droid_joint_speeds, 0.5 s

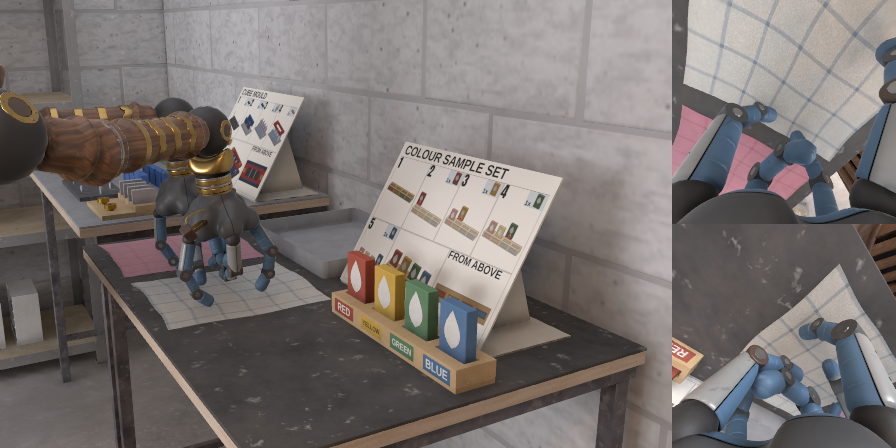R joints 65 46 -111 107 38 -83 -48, 558 -199 41, 11 2 -99, -18 98 0, 0, tips 0 22 146, 42 0 179, 0 -23 105, -54 0 179. L joints -98 42 103 102 -41 -84 76, 525 -10 39, 10 2 -99, -8 -100 -3, 94, tips 0 139 161, 27 0 179, 0 26 113, -27 0 179. Torso joints 511. Base. Camera 374 -1431 487, 28 92 -26, 96 -30 -1

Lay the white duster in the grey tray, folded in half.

[0.00, -0.01, -0.01, -0.01, -0.01, 0.01, 0.00, 1.00, 0.000, 0.000, 0.000, 0.000, 0.000, 0.000, 0.000, 0.000, 0.000, 0.000, 0.000, 0.000, 0.00, 0.00, 0.00, -0.02, 0.00, 0.02, 0.01, 0.52, 0.000, 0.000, 0.000, 0.000, 0.000, 0.000, 0.000, 0.000, 0.000, 0.000, 0.000, 0.000, 0.000, 0.000, 0.000, 0.000]
